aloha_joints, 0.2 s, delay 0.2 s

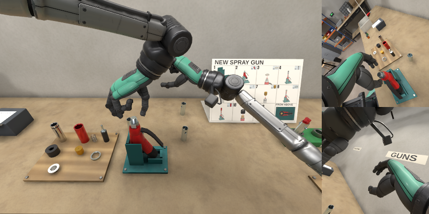R joints 65 35 -43 91 123 -26 -59, 647 3 1012, 41 77 -49, 25 42 87, 45, tips 15 17 124, 23 77 125, 6 77 125, -10 40 66, -22 39 59. L joints 142 10 -121 87 113 -106 150, 509 82 966, 0 0 -100, 0 -100 0, 46, tips 15 -16 124, 24 -77 125, 6 -77 125, -10 -40 66, -22 -39 60. Torso joints 155. Base. Head 0 22. Camera 201 0 1209, 81 0 -59, 0 -100 0
[2.487, 0.174, -2.105, 1.520, 1.970, -1.858, 2.621, 0.48, 0.015, -0.016, 0.124, 0.024, -0.077, 0.125, 0.006, -0.077, 0.125, -0.010, -0.040, 0.066, -0.022, -0.039, 0.060, 1.142, 0.603, -0.757, 1.587, 2.145, -0.449, -1.031, 0.47, 0.015, 0.017, 0.124, 0.023, 0.077, 0.125, 0.006, 0.077, 0.125, -0.010, 0.040, 0.066, -0.022, 0.039, 0.059, 0.155, 0.000, 0.000, 0.000, 0.000, 0.388]

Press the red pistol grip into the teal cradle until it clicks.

[2.467, 0.172, -2.111, 1.533, 1.959, -1.838, 2.639, 0.48, 0.015, -0.016, 0.124, 0.024, -0.077, 0.125, 0.006, -0.077, 0.125, -0.010, -0.040, 0.066, -0.022, -0.039, 0.060, 1.143, 0.604, -0.759, 1.588, 2.141, -0.447, -1.029, 0.47, 0.015, 0.017, 0.124, 0.024, 0.077, 0.125, 0.006, 0.077, 0.125, -0.010, 0.040, 0.066, -0.021, 0.039, 0.060, 0.155, 0.000, 0.000, 0.000, 0.000, 0.388]
